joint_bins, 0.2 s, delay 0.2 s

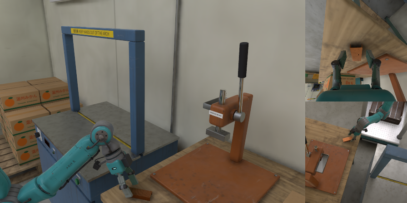R joints 25 12 120 -14 -108 24, 768 -278 31, 24 -36 -90, 83 56 0, 56. Camera 378 -818 602, 63 70 -34, 74 -67 1

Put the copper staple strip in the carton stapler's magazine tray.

128 128 128 128 128 128 42
